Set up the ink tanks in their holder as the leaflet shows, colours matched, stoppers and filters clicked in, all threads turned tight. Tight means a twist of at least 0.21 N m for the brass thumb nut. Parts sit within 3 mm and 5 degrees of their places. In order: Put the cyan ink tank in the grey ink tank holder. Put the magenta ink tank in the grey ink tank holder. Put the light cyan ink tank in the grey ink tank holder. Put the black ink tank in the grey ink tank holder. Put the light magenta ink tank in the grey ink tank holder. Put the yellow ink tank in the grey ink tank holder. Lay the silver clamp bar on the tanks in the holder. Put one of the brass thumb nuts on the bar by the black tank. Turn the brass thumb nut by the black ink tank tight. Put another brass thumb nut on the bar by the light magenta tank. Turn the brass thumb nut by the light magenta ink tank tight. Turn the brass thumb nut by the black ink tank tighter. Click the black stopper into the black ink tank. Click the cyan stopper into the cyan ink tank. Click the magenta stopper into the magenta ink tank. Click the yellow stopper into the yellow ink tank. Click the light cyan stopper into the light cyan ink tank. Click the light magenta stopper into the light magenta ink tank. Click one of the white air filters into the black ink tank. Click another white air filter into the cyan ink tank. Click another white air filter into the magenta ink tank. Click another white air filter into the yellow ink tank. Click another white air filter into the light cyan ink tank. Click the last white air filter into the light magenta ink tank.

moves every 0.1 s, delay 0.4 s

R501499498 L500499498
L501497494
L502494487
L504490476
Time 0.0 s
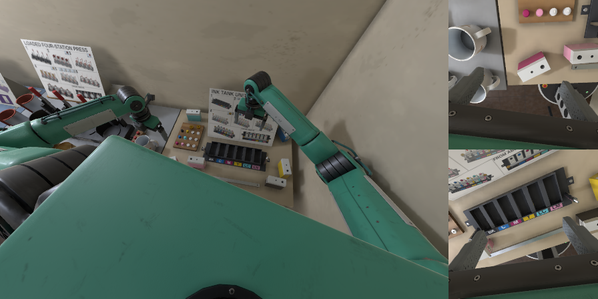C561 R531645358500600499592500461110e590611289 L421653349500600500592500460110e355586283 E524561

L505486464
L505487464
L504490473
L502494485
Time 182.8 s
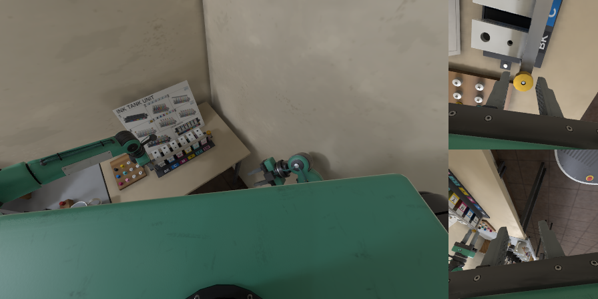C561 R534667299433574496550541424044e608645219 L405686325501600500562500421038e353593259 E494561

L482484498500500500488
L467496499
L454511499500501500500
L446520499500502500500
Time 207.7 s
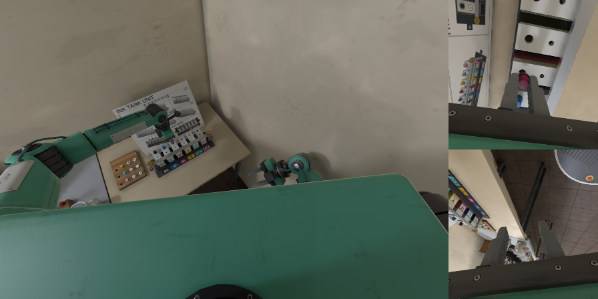C561 R534667299433574496550541424044e608645218 L427683359501600500557500418014e374602288 E494561

L500502499
L500504499
L500505498
L500505499
L500505499
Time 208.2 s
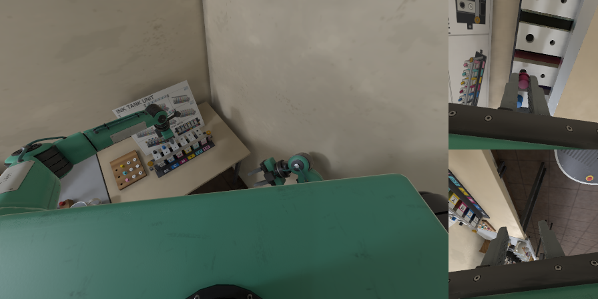C561 R534667299433574496550541424044e608645218 L427684359501600500557500418014e374602288 E494561

L500504499
L500504499
L500505499
L500505499
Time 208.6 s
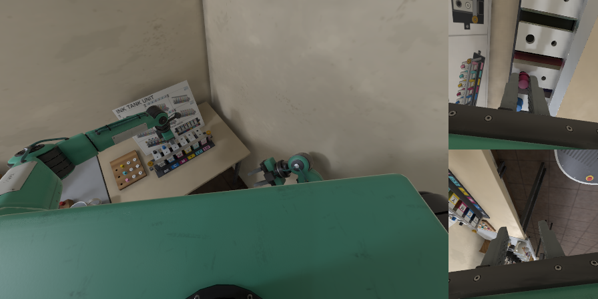C561 R534667299433574496550541424044e608645218 L427686359501600500557500418014e375603287 E494561

L500505499
L500507499
L500510499
L500512498
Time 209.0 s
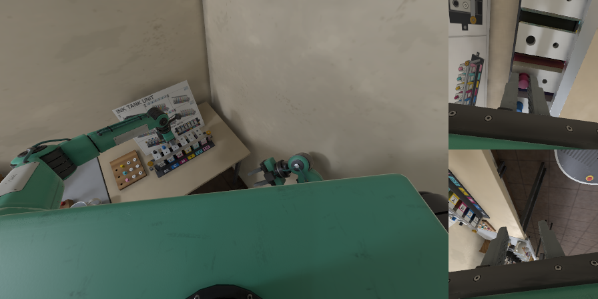C561 R534667299433574496550541424044e608645218 L427688359501600501557500418014e375604288 E494561

L500514498
L500516498
L500500499
hold
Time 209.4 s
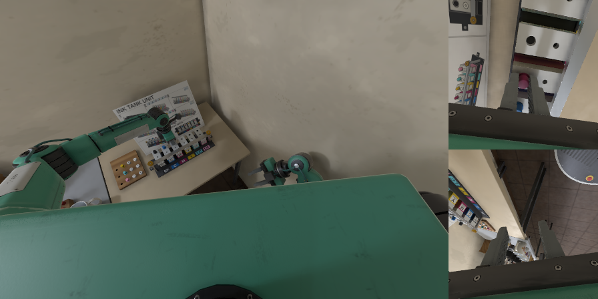C561 R534667300433574496550541424044e607646219 L427688360501600501557500418014e376604289 E494561

hold
hold
hold
hold
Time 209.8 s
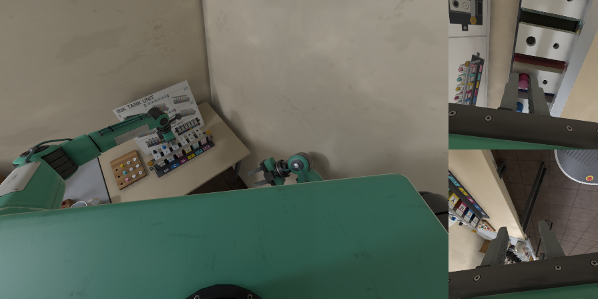C561 R534667300433574496550541424044e607646219 L427688359501600500557499418014e376604288 E494561

L500499498
L500498498
L500497498
hold
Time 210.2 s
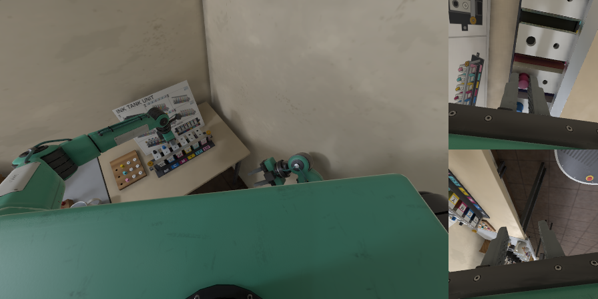C561 R534667299433574496550541424044e607645219 L427688359501600500557500418014e376604288 E494561

hold
L500499498
hold
hold
R500500499
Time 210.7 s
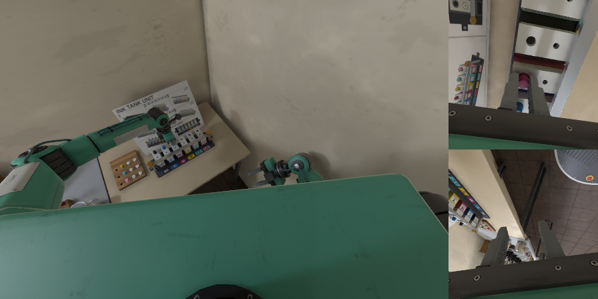C561 R534667299433574496550541424044e608645218 L427688358501600501557500418014e375604287 E494561

L500499499500500500500
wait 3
L500499499500500500512
L500498498
L500498498499500500500
hold
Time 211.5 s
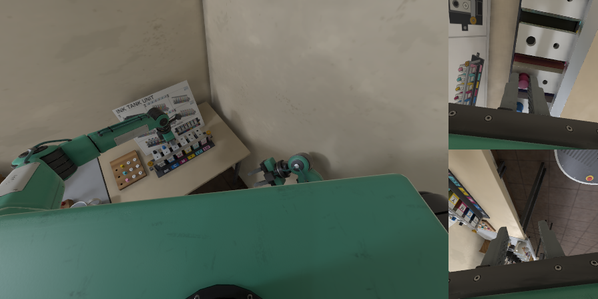C561 R534667299433574496550541424044e608645218 L427688359501600501557500418014e375604287 E494561

hold
hold
hold
hold
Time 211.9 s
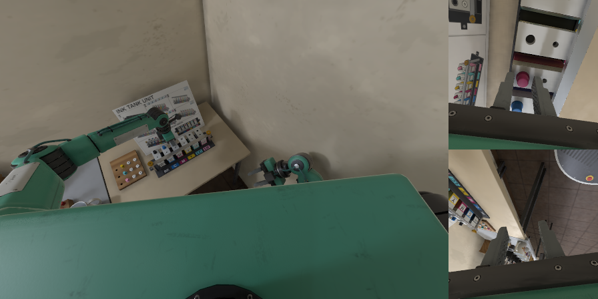C561 R534667299433574496550541424044e608645218 L427688359501600500557499418026e376604287 E494561

L500497499
L500489499
L497482499
L485483498
L470489496
L454496493
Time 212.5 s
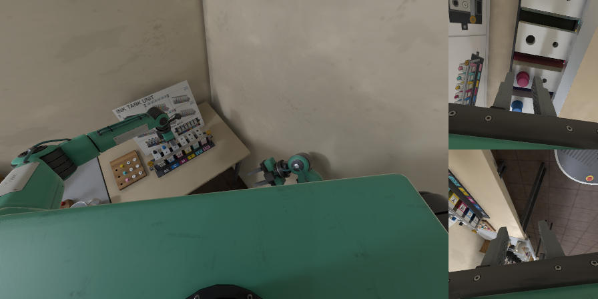C561 R534667299433574496550541424044e608645218 L427686358501600500557499418026e375603287 E494561

L442502490
L437506486e476489474
L438508483e478489475
L439511479e480491473
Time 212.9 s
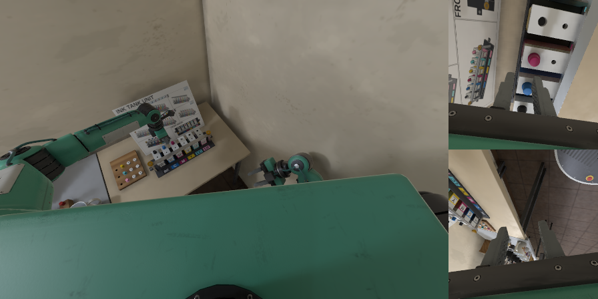C561 R534667299433574496550541424044e607645218 L415681357501600500557500418026e368599282 E494561

L442514476499500500500
L445516473
L447519470
L450520468
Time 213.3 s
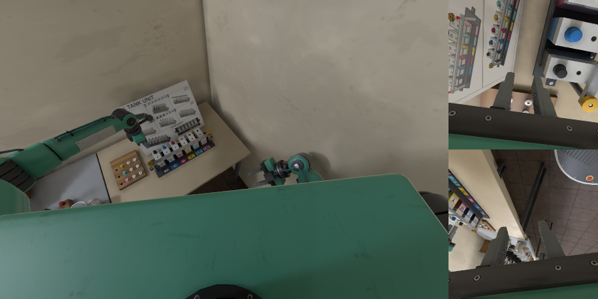C561 R534667299433574496550541424044e608645218 L387685350501600500557500418026e358595269 E494561

L456520469
L468516474
L482509483
L491504492500500500500
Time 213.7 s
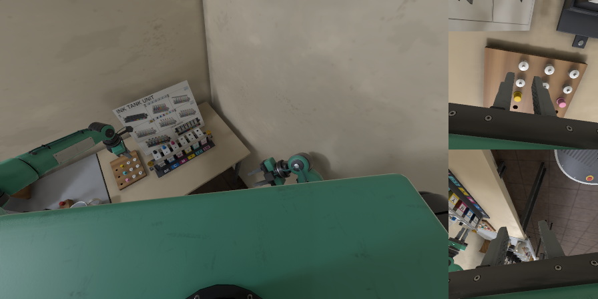C561 R534667299433574496550541424044e608645218 L364694337501600499558499418026e352593258 E494561

hold
hold
hold
hold
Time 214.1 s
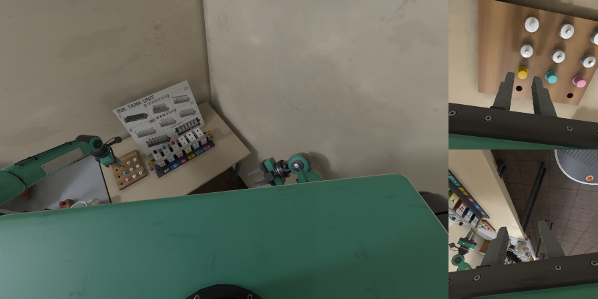C561 R534667299433574496550541424044e608645219 L353699329501600500557499418026e351593253 E494561

hold
L502498499
L503498499
hold
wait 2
